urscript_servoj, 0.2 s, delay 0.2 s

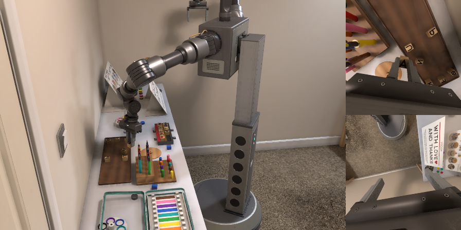R joints 168 45 -130 125 -84 52 -150, 343 -352 1389, 0 -1 -100, 84 54 0, 110. L joints 74 69 -114 105 -55 -22 19, 368 506 878, 3 12 -99, 97 -25 0, 21. Torso joints 876. Base. Camera -449 1698 1706, 39 -82 -42, -90 -43 -1
servoj([2.9317, 0.7847, -2.2686, 2.1740, -1.4679, 0.9159, -2.6097]) # right
rq_move(0) # right
servoj([1.2843, 1.2005, -1.9923, 1.8398, -0.9615, -0.3922, 0.3313]) # left
rq_move(207) # left
set_torso([0.876])
set_base([0.000, 0.000, 0.0000])

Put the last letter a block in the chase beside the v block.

servoj([2.9316, 0.7843, -2.2695, 2.1717, -1.4690, 0.9161, -2.6126]) # right
servoj([1.3065, 1.0243, -2.0335, 2.1728, -1.1125, -0.5990, 0.5207]) # left
rq_move(255) # left
set_base([0.000, 0.000, 0.0004])
